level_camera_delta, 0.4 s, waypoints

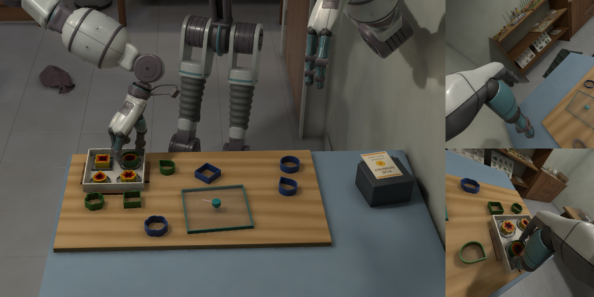R -254 1243 1705, 1 100 0, -67 1 -74, 27, tips 22 25 153, 22 90 154, 8 55 81. L 219 798 1440, 0 100 0, 27 0 96, 119, tips 21 13 152, 30 -130 154, 6 -130 154. Base. Camera 2077, 1 58 81, 100 -1 0

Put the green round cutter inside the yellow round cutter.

R500503500500500500484t499506499i501494499m500499501 L500500500 B500500500
